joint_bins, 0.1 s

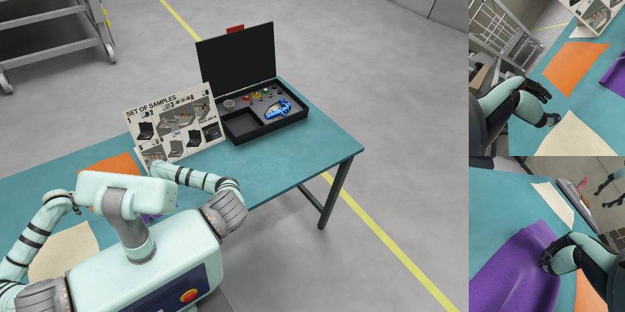R joints 39 31 -41 85 96 -79 -28, 450 -81 12, 0 0 -100, 4 100 0, 0, tips 14 36 103, 18 47 104, 3 45 103. L joints 41 41 -37 116 65 -106 82, 479 143 147, 0 0 -100, -99 15 0, 32, tips 12 -18 104, 18 -62 105, 3 -62 105. Torso joints 320. Base. Camera -386 -8 1180, 57 -35 -75, -52 -85 0

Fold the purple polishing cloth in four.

129 129 128 131 129 127 131 0 128 128 128 128 128 128 128 128 128 128 128 128 128 128 128 128 100 128 128 128 128 128 128 128 128 128 128 128 128 128
